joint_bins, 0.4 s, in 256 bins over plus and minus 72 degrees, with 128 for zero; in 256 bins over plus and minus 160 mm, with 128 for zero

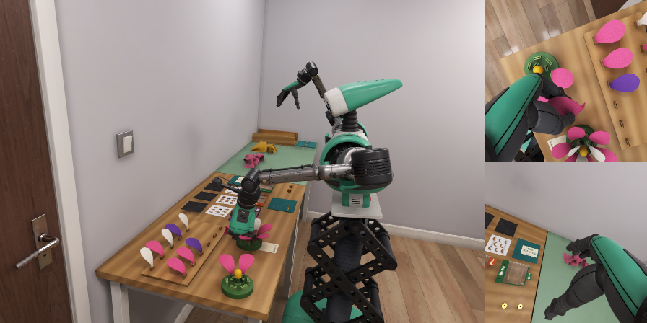R joints 135 79 -70 115 -89 115 -133, 352 -358 482, 1 0 -100, 96 -29 1, 96, tips 15 -12 123, 21 106 124, 4 106 125, -13 107 122, -28 104 102. L joints 47 112 -54 113 109 -61 109, 387 443 159, 33 -68 -66, 8 -68 73, 0, tips 15 -40 124, 23 -53 125, 6 -52 125, -10 -42 56, -22 -41 51. Torso joints 252. Base. Camera 111 1362 695, 25 -92 -30, -96 -28 5

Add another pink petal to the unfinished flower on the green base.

128 128 128 128 128 128 128 255 128 128 128 128 128 128 128 128 128 128 128 128 128 128 128 124 147 121 142 131 138 182 0 128 128 128 128 128 128 128 128 128 128 128 128 128 128 128 128 128 128 128
